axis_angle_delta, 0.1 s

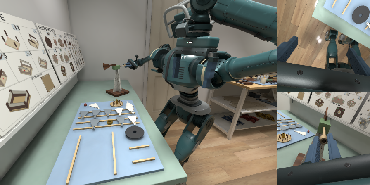R 183 -558 1032, 94 33 -4, 30 -81 51, 17. L 331 301 1117, 0 -1 -100, 0 -100 1, 110. Base. Camera 665 569 1209, -46 -82 -34, -88 48 4

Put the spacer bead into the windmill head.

right position: 1.1 0.4 -0.1; rotation: 0.32 -0.62 0.72 0.1; gripper: 0.0
left position: 0.0 0.0 0.0
base: 0.0 0.0 0.0
